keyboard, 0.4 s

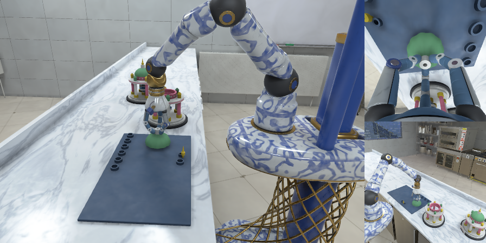R -87 439 882, 1 100 0, -76 1 64, 18, tips 0 -17 146, 15 8 146, -14 9 146. Base. Camera 509, 1 41 91, 100 -2 0

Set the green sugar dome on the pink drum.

> d1 r10 x15 thumb 0 1 -1 index -2 -1 -1
